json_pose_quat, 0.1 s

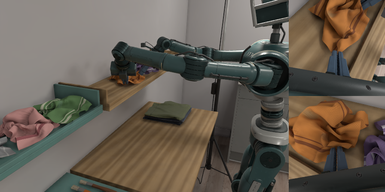R 660 71 1181, 49 38 -79, 60 -80 -1, 5. L 646 277 1192, 23 -58 -78, -93 -36 -1, 3. Base. Camera 121 1249 1509, 38 -86 -33, -91 -40 1
{"right": {"position": [0.660, 0.071, 1.181], "rotation": [0.107, -0.897, -0.298, -0.309], "gripper": 0.005}, "left": {"position": [0.646, 0.277, 1.192], "rotation": [0.184, 0.778, -0.533, 0.276], "gripper": 0.003}, "base": [0.000, 0.000, 0.000]}

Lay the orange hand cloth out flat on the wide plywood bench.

{"right": {"position": [0.660, 0.070, 1.189], "gripper": 0.025}, "left": {"gripper": 0.002}}
